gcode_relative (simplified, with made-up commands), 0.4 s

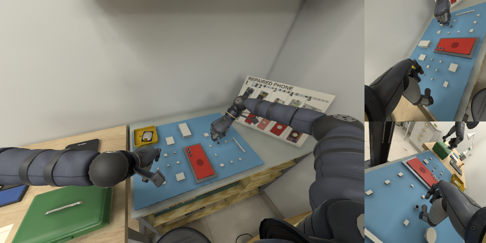R 492 -313 934, -2 5 -100, -29 96 5, 8, tips 17 31 107, 18 64 108, 7 44 75, -10 40 66, -21 39 59. L 369 32 1014, 0 0 -100, -86 51 0, 28, tips 16 -17 107, 16 -77 107, 6 -43 74, -10 -40 66, -21 -39 60. Base. Camera 131 -21 1459, 71 -18 -68, -24 -97 0

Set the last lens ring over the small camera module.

T1 G91 G1 X0.6 Y-4.0 Z-4.8 A0.0 B0.1 C1.7 S8.4
T2 G91 G1 X0.3 Y-0.2 Z0.1 A0.0 B0.0 C0.0 S27.9
